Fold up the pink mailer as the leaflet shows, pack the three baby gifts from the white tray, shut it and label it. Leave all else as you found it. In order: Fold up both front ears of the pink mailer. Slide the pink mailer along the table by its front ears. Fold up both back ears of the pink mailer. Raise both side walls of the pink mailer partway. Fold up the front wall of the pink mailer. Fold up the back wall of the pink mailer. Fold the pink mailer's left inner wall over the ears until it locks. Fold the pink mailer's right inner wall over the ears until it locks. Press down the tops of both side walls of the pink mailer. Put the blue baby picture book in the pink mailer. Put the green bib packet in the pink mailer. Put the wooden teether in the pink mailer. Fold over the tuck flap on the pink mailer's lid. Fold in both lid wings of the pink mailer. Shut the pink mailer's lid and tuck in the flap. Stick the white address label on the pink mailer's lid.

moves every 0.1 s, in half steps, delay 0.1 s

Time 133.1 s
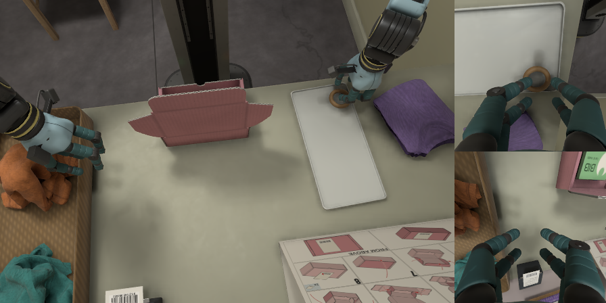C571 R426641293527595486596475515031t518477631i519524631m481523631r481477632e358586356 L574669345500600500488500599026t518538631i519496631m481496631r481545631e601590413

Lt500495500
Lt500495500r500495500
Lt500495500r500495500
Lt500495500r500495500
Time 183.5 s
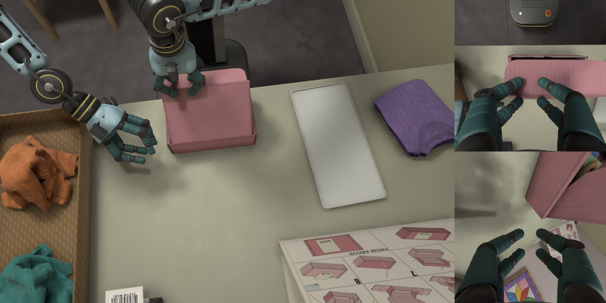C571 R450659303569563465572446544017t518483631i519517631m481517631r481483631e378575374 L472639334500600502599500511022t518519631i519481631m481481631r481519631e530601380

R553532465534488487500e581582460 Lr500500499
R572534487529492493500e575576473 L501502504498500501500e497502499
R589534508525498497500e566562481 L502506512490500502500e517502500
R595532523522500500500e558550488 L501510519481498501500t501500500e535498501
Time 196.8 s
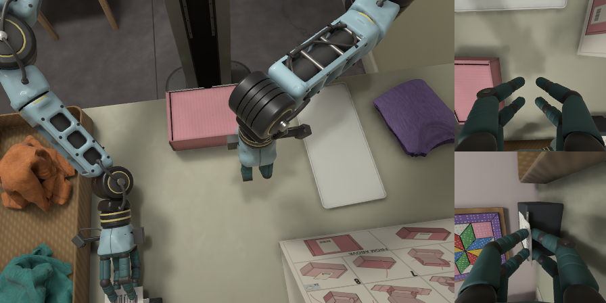C571 R443664230512528405497596527000t518491631i519507631m481507631r481492632e402603334 L509643293500600496513496401016t518516631i519484631m481484631r481516631e561595351

Rt500504498i500493496m500494497r500510496
Ri500492495m500494496r500512495
Rr500510496
Ri500493497
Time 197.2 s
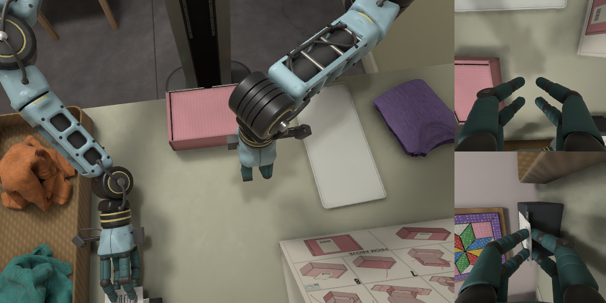C571 R443664230512528405497596527000t518492631i519505631m481506631r481492631e402603334 L509643293500600497513497401016t518516631i519484631m481484631r481516631e561595351

hold
hold
hold
R500492504
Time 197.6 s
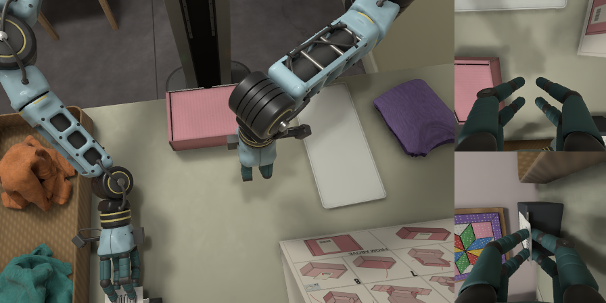C571 R443664230512527405497596527000t518492631i519505631m481506630r481493631e402603334 L509643293500600496513496401016t518516631i519484631m481484631r481516631e561595351

R500478506
R499460513
R499446524e460470507
R497436537e449464511
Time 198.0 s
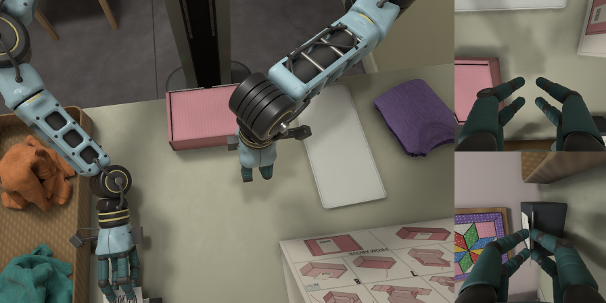C571 R443660230512528405497596528000t518492631i519505630m481506630r481494631e400601334 L509643292500600497513497401016t518516631i519484631m481484631r481516631e561595351

R495428543
R497438536
R499460524
hold
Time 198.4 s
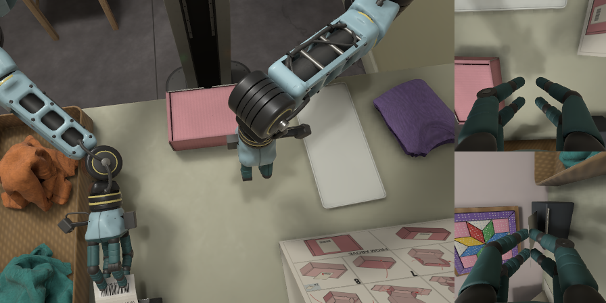C571 R442650237512528405497596528000t518492631i519505630m481506630r481494631e391594335 L509643293500600496513496401016t518516631i519484631m481484631r481516631e561595351

hold
hold
hold
B496499500
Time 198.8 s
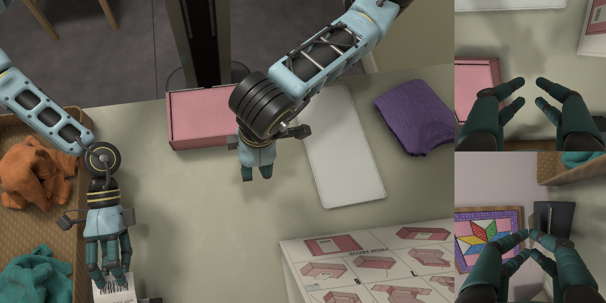C571 R442649237512528405497596527000t518492631i519505630m481506630r481494631e390593336 L509643293500600497513497401016t518516631i519484631m481484631r481516631e561595351

B485498500
B469495500
B454493500
B445492500
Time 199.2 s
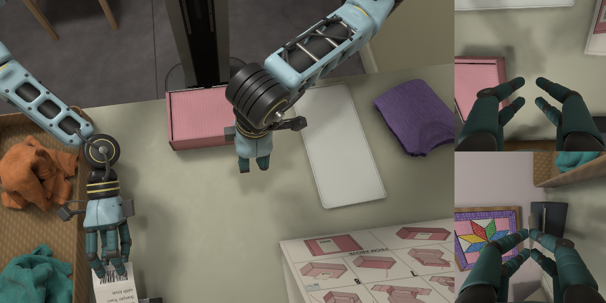C571 R440650244512528405496596528000t518492631i519505630m481506630r481494631e388592342 L507644300500600497513497401016t518516631i519484631m481484631r481516631e560595356

B443492499
B448492499
B459494500
B475496500
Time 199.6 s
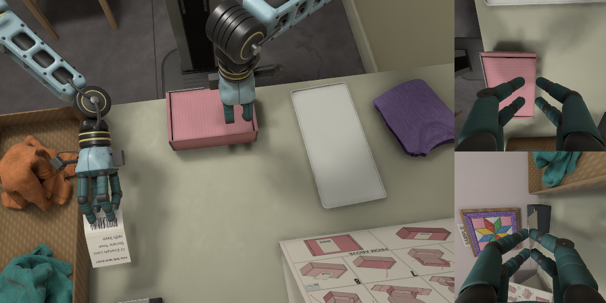C571 R433648268512527404497596527000t518492631i519505630m481506630r481494631e382593364 L500643324500600496513496401016t518516631i519484631m481484631r481516631e553595378

B490498500
hold
hold
hold
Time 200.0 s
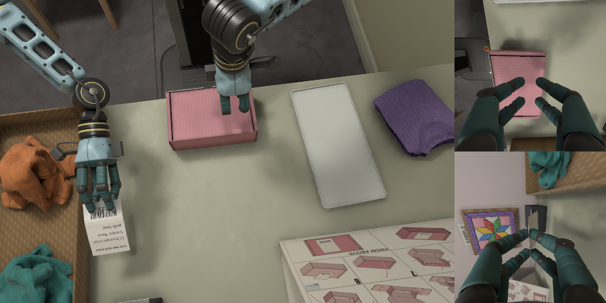C571 R432649271512528405497596528000t518492631i519505630m481506630r481494631e380593370 L499644326500600497513497401016t518516631i519484631m481484631r481516631e551595385

hold
hold
hold
hold
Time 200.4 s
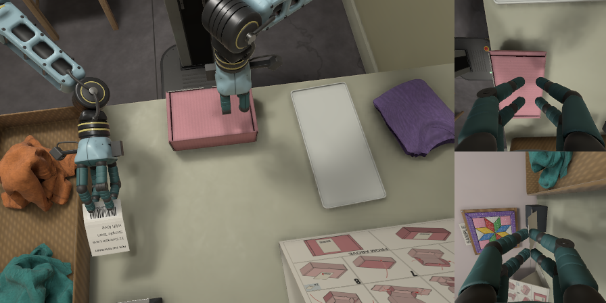C571 R432648272512527405497596527000t518492631i519505630m481506630r481494631e380593370 L499643327500600496513496401016t518516631i519484631m481484631r481516631e551595385

hold
hold
hold
R523498538 L519524504500502500500
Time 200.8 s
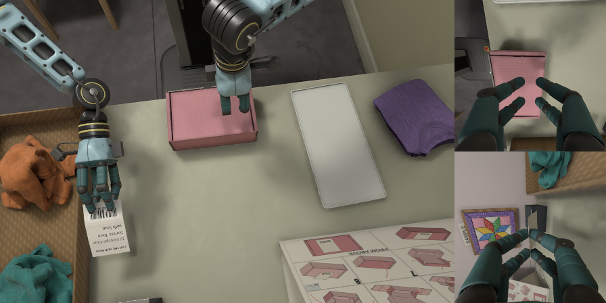C571 R433649271512528405497596527000t518492631i519505630m481506630r481494631e380593370 L499643327500600497513497401016t518516631i519484631m481484631r481516631e551595385

R547500572 L533546502
R568500598t500504498m500495499 L533546502
R574500607 L520526503500502500500
R574500607498500501500
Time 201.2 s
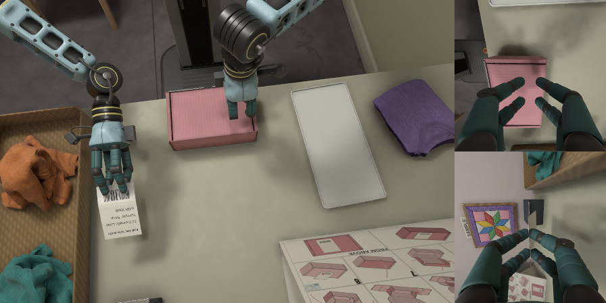C571 R440649283512528405497596527000t518492630i519505630m481507631r481494631e379592371 L503649327500600497512497401016t518516631i519484631m481484631r481516631e554597386

R572502607e524510491
R574502607e534512487
R574502608m500494497r500507497e537512486
R574502608e545518485
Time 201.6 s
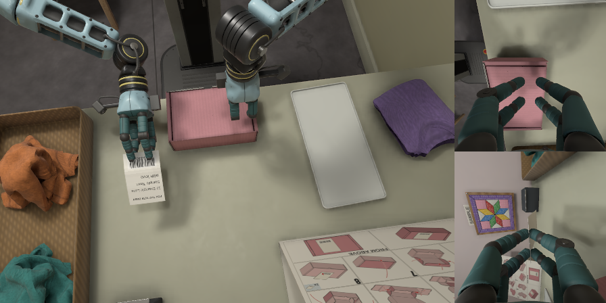C571 R451649300512527404497596527000t518492630i519505630m481507631r481494631e381593370 L504650327500600497511497401016t518516631i519484631m481484631r481516631e554598386

R574502608
R572502609498502501500
R574502608
R572502609
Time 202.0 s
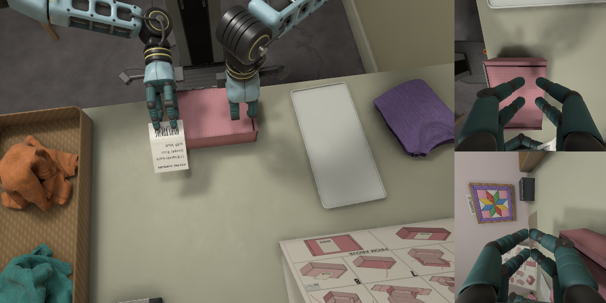C571 R463650319511527404497596527000t518492630i519504630m481506631r481494631e389597367 L504650327500600497511497401016t518516631i519484631m481484631r481516631e554598386

R574500607497500499500
R572500607
R567502601
R548500574
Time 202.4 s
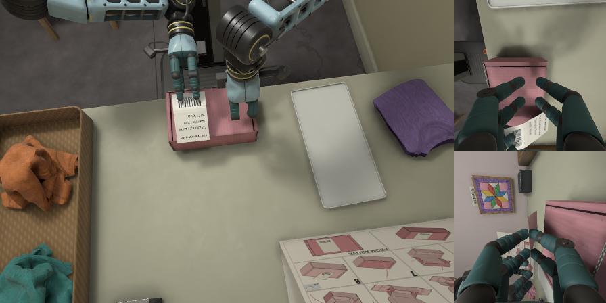C571 R475650337511526404497597526000t518492630i519504630m481506631r481494631e401603367 L504650327500600497511497401016t518516631i519484631m481484631r481516631e554598386

R526500539
hold
hold
hold
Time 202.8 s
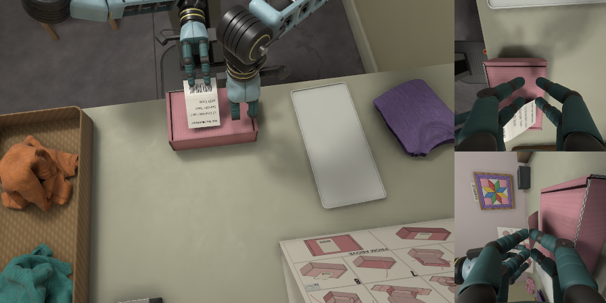C571 R479650344511526404497597526000t518492630i519504630m481506631r481494631e409607367 L504650327500600497511497401016t518516631i519484631m481484631r481516631e554598386

hold
hold
R497516503504498500500 L480506504
R496532506509498501500 L458514503
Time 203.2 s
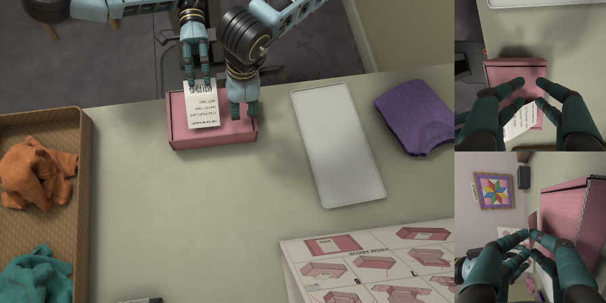C571 R479650344511526404497597526000t518492630i519504630m481506631r481494631e409607367 L504650327500600497512497401016t518516631i519484631m481484631r481516631e554598386

R494542507520498501500e490506502 L441520503
R495540504529498502500 L439520504
R496534501538500504500 L457512504
R499528503538500504500 L471508503
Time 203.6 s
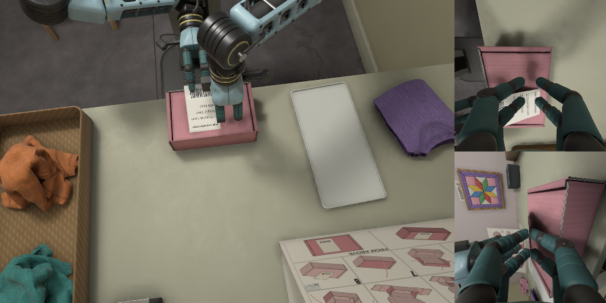C571 R479657344512537408496593536000t518492630i519504630m481506631r481494631e408608368 L495653327500600497511497401016t518516631i519484631m481484631r481516631e549599384

R499518503529500504500 L460512501
L435520497
L428528496
L437534497
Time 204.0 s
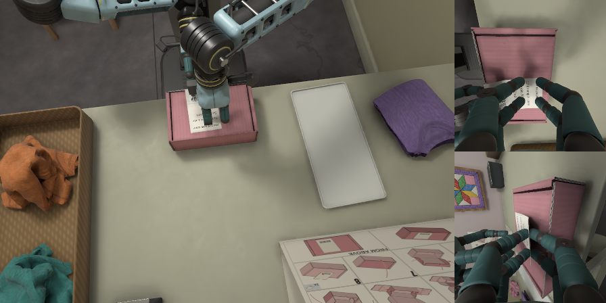C571 R479661344511551415493586551000t518492630i519504630m481506631r481494631e405608368 L487656326500600497511497401016t518516631i519484631m481484631r481516631e543600382

R501498502 L463538499
L484538502
L497526503
hold
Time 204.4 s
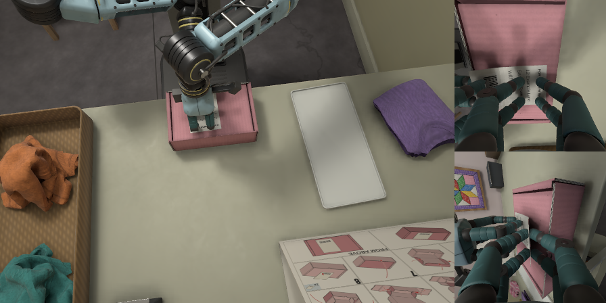C571 R479661344511551415493586551000t518492630i519505631m481506631r481494631e405608368 L481662326500600497511497401016t518516631i519484631m481484631r481516631e535603381

L501506502
hold
hold
R500498500t500502499i500496498m500497499r500504498
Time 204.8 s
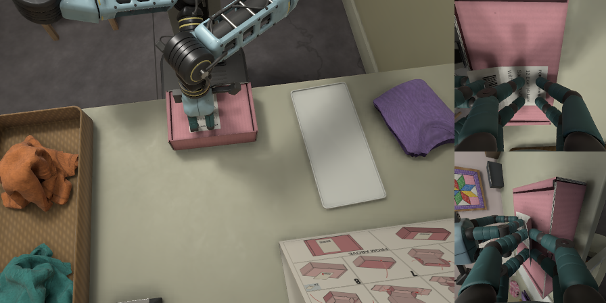C571 R479661344511551415493586551000t518492630i519505631m481506630r481494631e405608368 L481662326500600497511497401015t518516631i519484631m481484631r481516631e535604381

R500496500t500499500i500499500m500499500r500500499
R499496498t500498500i500502500m500502500r500498500 Lr500501500
R499496498t500496500i500504500m500504500r500496500
R499494498t500489500i500514500m500512500r500488500
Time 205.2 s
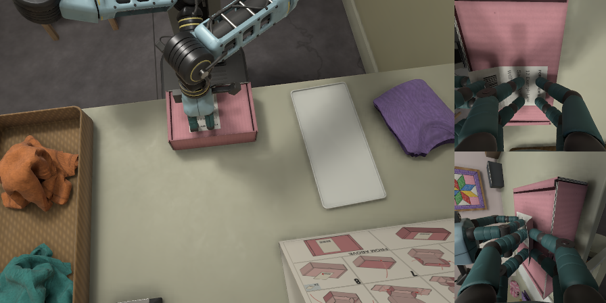C571 R479661344511551415493586551000t518490630i519506631m481508631r481492631e405608368 L481662326500600497511497401015t518515631i519484631m481484631r481515631e535604381

R499494498t500491501i500516500m500512500 Lt501501500
R501492497i500516499m500509500 Lm500501500
R500494500i500512499m500504500
R501496502i500511500r500499500 Lt500501500
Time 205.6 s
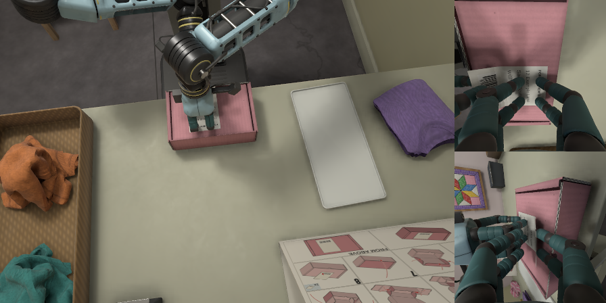C571 R479660343511551415493586551019t518482631i519517630m481519631r481482631e404607367 L481662326500600497511497401016t519516631i519484631m481484631r481516631e535604381

Rt500498500i500510501r500498500
Ri500509502 Lm500499500
Rt500497500r500497500 Lt500501500i500501500
hold
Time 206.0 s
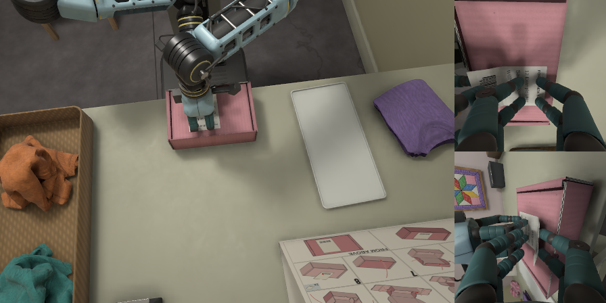C571 R479659343511551415493586551022t518482630i519520629m481519631r481482631e404607367 L481662326500600497512497401017t519516631i519483631m481485631r481516631e535604381

Rt500497501i500508503r500497501 Lt499501501
R499500515t500497501r500496501
R496500540t500496501 Lt500500501i500502500r500501501
R493500565r500498501
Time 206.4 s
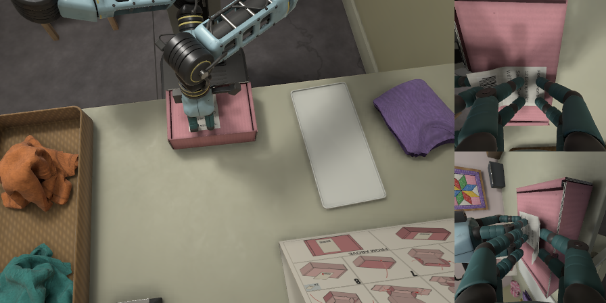C571 R479659344511551415493586551025t518480631i519521631m481519631r481480631e404607367 L481662326500600497512497401016t518515631i519483631m481484631r481516631e535604381

R490500579500502500500t500501500r500501500 Lt500501500r500502501
R481492574i500506501 L501494504t500501500r500501500
R469480557i500505501 L502476510
R452466538i500503501 L500468528e523482500
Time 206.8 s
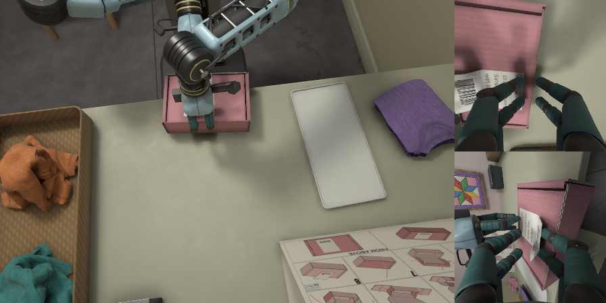C571 R476658356511551415493586551028t518480631i519524632m481520631r481480631e406610368 L481662326500600497512497401016t519516631i519484631m481483631r481517631e535604381

R442456522i500497499 L496472555e536492505
R448460516i500494499 L493490571i500499500e537498507
R465474509 L493506571r500499500e532514511
Ri500496499 L497518553e521516509
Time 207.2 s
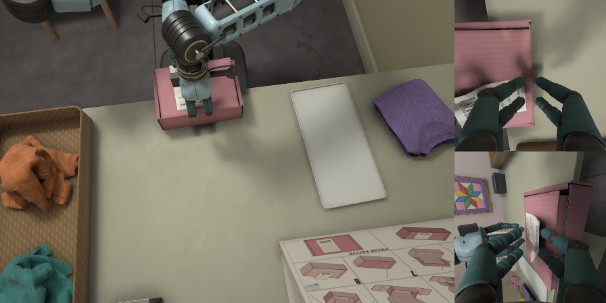C571 R468652360511551415494586551026t518480631i519523632m481520631r481480631e400607368 L480658334500600496512496401015t519516631i519485631m481484631r481517631e540602382

L499530530e509518507
R500500500 L500530506
L502520484
Rm500499500 L505510468
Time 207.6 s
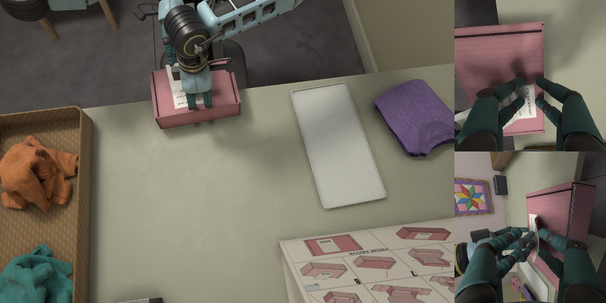C571 R467651359510551415494586551023t518480631i519520631m481521632r481480631e398606368 L479662339500600497511497401017t519516631i519483631m481484631r481516631e543604383

L505506457
Rm500497499 L506506461i500503500r500501500
Rm500496499
Rm500495498 Li500504500m500502501
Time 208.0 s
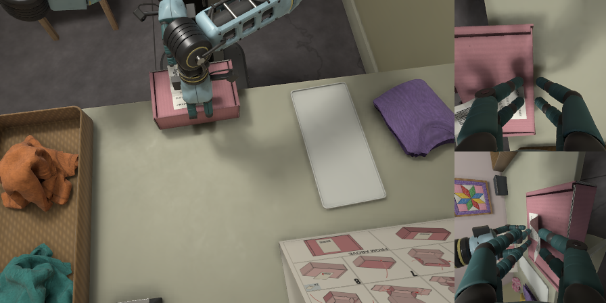C571 R467651359510551415494586551023t518480631i519520631m481522632r481480631e398606368 L480662333500600498511498401018t519516631i519482631m481483631r481516631e540604382

L502506495
Rm500495498 Li500505499m500503500
Rm500495498
Rt500494500i500506500m500501498r500495500 L502502499t500506500i500494500m500498500r500506500
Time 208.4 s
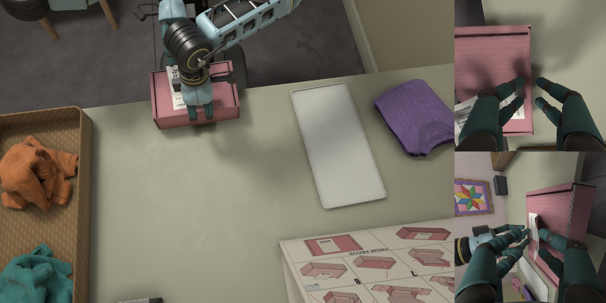C571 R467651359510551415494586551023t518480631i519520631m481521632r481480631e398606368 L480662332500600498511498401015t519516631i519485631m481482632r481516631e539604382

Rt500487500i500513500m500511498r500487500 L503478501t500517500i500482500m500485500r500517500
Rm500514498 L508448503i500482500m500482500
Rm500514499 L528426511
Rt500497500m500510500 L553424520m500494500
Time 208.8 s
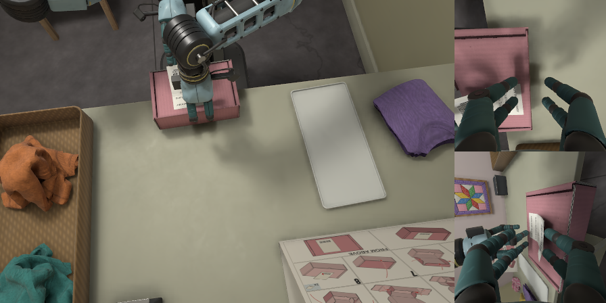C571 R467651359510551415494586551045t518469631i519531631m481530630r481469631e398606368 L481658332500600497512497401044t519531631i519471631m481469632r481530631e540603382

Rm500506500 L582430528m500500499
L603438533
L616442534m500501500e602474542
Rm500500501 L616446534
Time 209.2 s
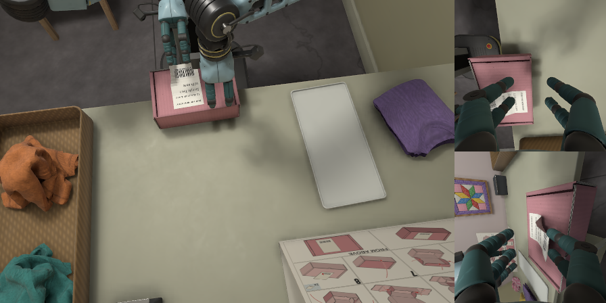C571 R467651359510551415494586551050t518467631i519533631m481537630r481467631e398606368 L494646337500600496512496401050t519533631i519467631m481467631r481533631e551599385

Rm500499501 L583462526
Rm500498501 L545478517
Rm500498501
Rm500497501
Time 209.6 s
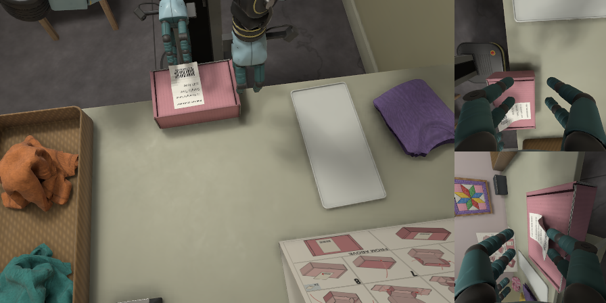C571 R467651360510551415494586551050t518467631i519533631m481536631r481467631e398606368 L507640341500600496512496401050t519533631i519467631m481466631r481533631e564595392

hold
Rm500498500
Rm500498500
L485512506500498500500
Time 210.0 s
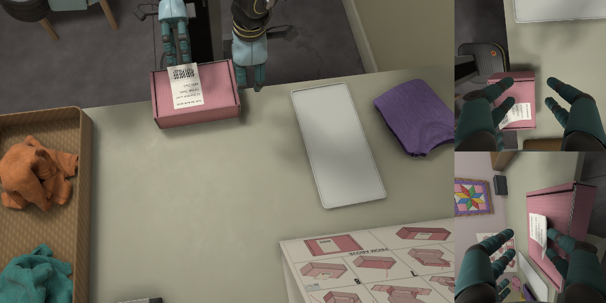C571 R467651359510551415494586551050t518467631i519533631m481534631r481467631e398606368 L507640341500600497512497401050t519533631i519467631m481466631r481533631e564595392

L461534511
L438554518500496500500
L425564523
L423566523500496500500
